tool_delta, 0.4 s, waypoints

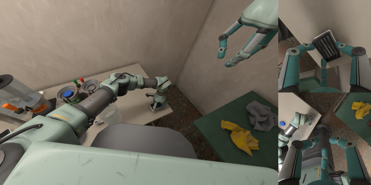R 284 173 257, 0 100 0, 50 0 -87, 32, tips 0 -24 147, 20 12 146, -21 12 146. L 143 665 351, -2 99 -13, -42 11 90, 59, tips 0 41 147, 29 -21 146, -30 -21 146. Base. Camera 1525, 0 81 59, 100 0 0

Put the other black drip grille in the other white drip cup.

R500500500500500500499i500500500m501501499 L496500503500500500486t500495499i498503500m502503500 B500500500
